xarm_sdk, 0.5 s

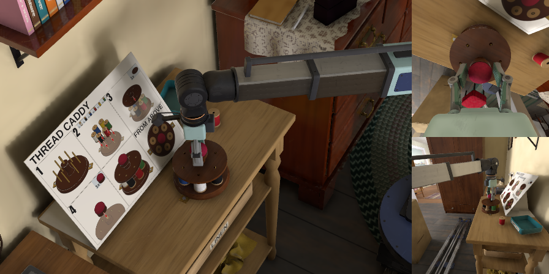R 563 -574 867, 0 0 -100, -87 -48 0, 54. Camera 1448 109 2207, -53 -39 -75, -53 85 -7
arm.set_servo_cartesian([563.1, -573.6, 867.2, -179.9, 0.1, -61.0])
arm.set_gripper_position(479)

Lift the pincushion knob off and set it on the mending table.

arm.set_servo_cartesian([563.1, -573.6, 867.2, -179.9, 0.1, -125.0])
